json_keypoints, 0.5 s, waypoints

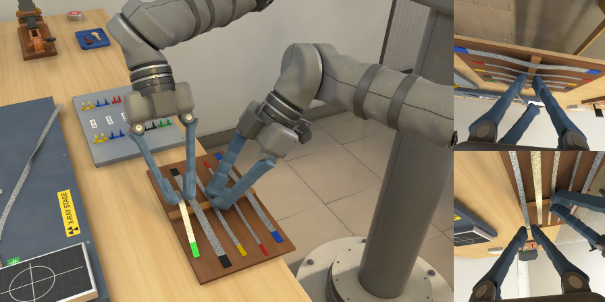R 694 48 75, 9 58 -81, -99 15 0, 9. L 618 34 24, 61 -7 -79, 12 99 0, 15. Camera 888 508 520, -41 -69 -59, -86 52 0
{"right": {"points": [683.6, -22.3, 171.5, 708.7, 45.6, 74.7, 679.9, 49.8, 74.6]}, "left": {"points": [544.6, 42.7, 118.8, 620.1, 51.2, 24.3, 616.0, 16.6, 24.3]}}

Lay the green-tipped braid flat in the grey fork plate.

{"right": {"points": [679.4, -55.6, 263.6, 704.5, 12.0, 166.6, 675.7, 16.3, 166.5]}, "left": {"points": [544.7, 42.4, 117.9, 619.5, 46.2, 23.3, 616.6, 21.2, 23.3]}}
